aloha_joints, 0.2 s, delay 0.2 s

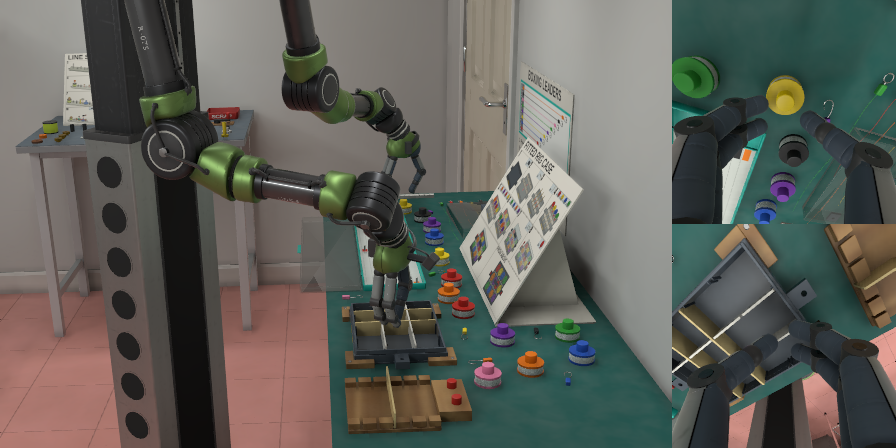R joints -10 2 81 40 -78 95, 465 -80 85, 0 0 -100, -2 -100 0, 10, tips 0 -14 146, 12 13 147, -12 13 147. L joints 91 8 72 34 -54 121, 127 689 67, 0 0 -100, 70 71 0, 28, tips 0 23 146, 12 -22 147, -12 -22 147. Torso joints 814. Base. Camera 1071 -1347 721, -47 83 -32, 87 48 -3
[1.581, 0.134, 1.256, 0.598, -0.951, 2.105, 0.23, 0.000, 0.023, 0.146, 0.012, -0.022, 0.147, -0.012, -0.022, 0.147, -0.178, 0.040, 1.421, 0.702, -1.360, 1.655, 0.08, 0.000, -0.014, 0.146, 0.012, 0.013, 0.147, -0.012, 0.013, 0.147, 0.814, 0.000, 0.000, 0.000]

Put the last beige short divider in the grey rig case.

[1.580, 0.134, 1.256, 0.597, -0.951, 2.105, 0.22, 0.000, 0.023, 0.146, 0.012, -0.022, 0.147, -0.012, -0.022, 0.147, 0.010, 0.023, 1.409, 0.652, -1.099, 1.939, 0.08, 0.000, -0.014, 0.146, 0.012, 0.013, 0.147, -0.012, 0.013, 0.147, 0.814, 0.000, 0.000, 0.000]
